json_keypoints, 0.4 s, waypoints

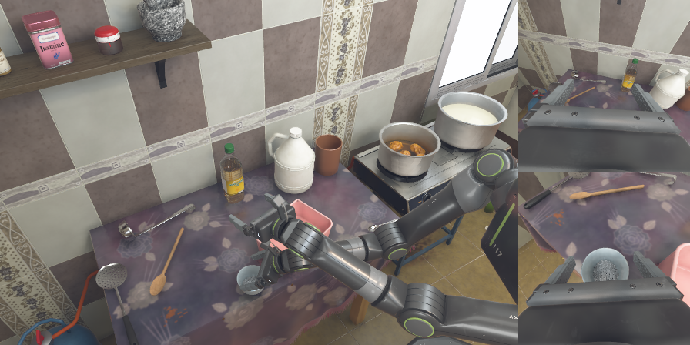R 770 -245 87, 72 -26 -65, -34 -94 1, 110. L 752 -226 410, 55 -79 -28, -82 -58 0, 110. Camera 755 477 1165, -3 -75 -67, -100 7 -3
{"right": {"points": [684.4, -213.6, 164.6, 792.2, -184.1, 86.4, 748.3, -306.1, 87.4]}, "left": {"points": [685.7, -131.6, 443.4, 699.0, -263.3, 409.9, 805.3, -188.5, 410.3]}}

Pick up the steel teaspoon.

{"right": {"points": [685.5, -214.0, 223.1, 793.4, -184.5, 145.0, 749.5, -306.5, 145.9]}, "left": {"points": [686.1, -132.4, 501.0, 699.4, -264.1, 467.6, 805.7, -189.3, 467.9]}}
